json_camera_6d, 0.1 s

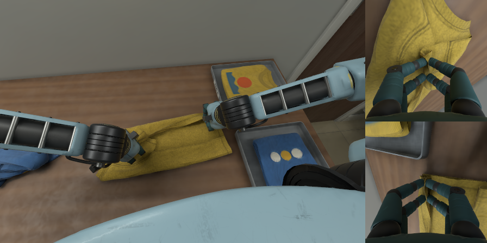R 102 -18 599, -11 1 99, 22 98 1, 0, tips 19 -10 128, 19 6 127, -19 8 128, -19 -8 128. L -168 82 534, -8 18 98, -67 -74 8, 0, tips 18 9 128, 19 -6 127, -19 -7 127, -19 8 128. Base. Head -14 60. Camera 542, 0 -50 -87
{"right": {"position": [0.102, -0.018, 0.599], "rotation": [0.969, -0.220, 0.112, 0.220, 0.975, 0.011], "gripper": 0.000, "thumb": [0.019, -0.010, 0.128], "index": [0.019, 0.006, 0.127], "middle": [-0.019, 0.008, 0.128], "ring": [-0.019, -0.008, 0.128]}, "left": {"position": [-0.168, 0.082, 0.534], "rotation": [-0.738, 0.650, -0.182, -0.670, -0.738, 0.078], "gripper": 0.000, "thumb": [0.018, 0.009, 0.128], "index": [0.019, -0.006, 0.127], "middle": [-0.019, -0.007, 0.127], "ring": [-0.019, 0.008, 0.128]}, "base": [0.000, 0.000, 0.000], "head": [-0.250, 1.049]}

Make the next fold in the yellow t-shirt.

{"right": {"position": [0.104, -0.012, 0.596], "rotation": [0.969, -0.216, 0.117, 0.216, 0.976, 0.019], "gripper": 0.000, "thumb": [0.019, 0.011, 0.116], "index": [0.019, -0.022, 0.108], "middle": [-0.019, -0.022, 0.107], "ring": [-0.019, 0.023, 0.106]}, "left": {"position": [-0.167, 0.084, 0.534], "rotation": [-0.729, 0.661, -0.180, -0.680, -0.730, 0.073], "gripper": 0.000, "thumb": [0.019, -0.012, 0.116], "index": [0.019, 0.022, 0.108], "middle": [-0.019, 0.022, 0.107], "ring": [-0.019, -0.023, 0.107]}, "base": [0.000, 0.000, 0.000], "head": [-0.253, 1.048]}
